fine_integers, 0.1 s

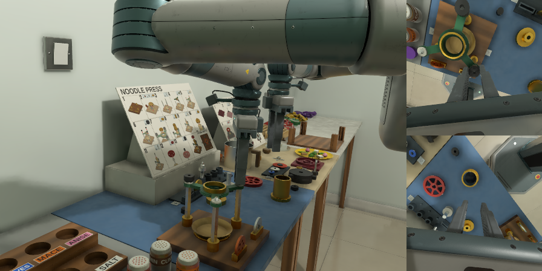R 414 -222 190, 0 0 -100, -61 79 0, 32. L 428 33 159, 0 0 -100, 44 -90 0, 26. Base. Camera 151 808 449, 44 -87 -22, -89 -46 5
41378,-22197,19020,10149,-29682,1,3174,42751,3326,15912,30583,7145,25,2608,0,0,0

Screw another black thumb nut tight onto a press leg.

41434,-22212,19016,10145,-29680,2,3174,42728,3418,15242,31247,-3202,2,4,-6,4,1
